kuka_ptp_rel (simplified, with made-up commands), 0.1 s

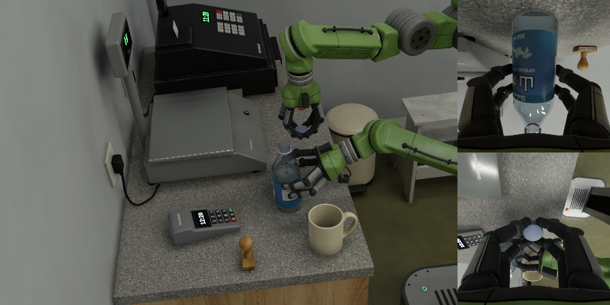R joints -19 19 73 17 53 -140 -113, 576 -25 161, 0 0 -100, -99 -10 0, 6, tips 19 -11 144, 18 11 144, -18 8 143, -18 -9 144. L joints -23 -5 11 100 131 52 112, 630 73 89, 93 4 -37, -4 100 0, 60, tips 19 38 146, 18 -38 146, -18 -37 146, -18 37 146. Torso joints 829. Camera 728 1113 1031, 3 -78 -62, -99 6 -11

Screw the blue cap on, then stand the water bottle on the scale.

R: PTP_REL {A1 -0.83, A2 2.61, A3 -0.95, A4 -0.92, A5 1.09, A6 -1.38, A7 -2.22}
R: GRIP(0.0)
L: GRIP(45.1)
